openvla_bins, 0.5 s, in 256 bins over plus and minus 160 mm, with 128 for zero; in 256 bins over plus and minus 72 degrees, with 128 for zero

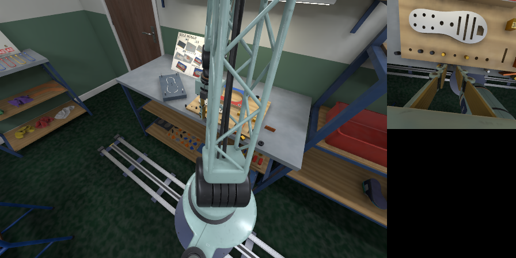R 77 -73 775, 0 64 77, 82 44 -36, 30. Base. Camera 595, 0 -63 -77

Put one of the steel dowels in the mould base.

128 128 127 128 128 128 0 128 128 128
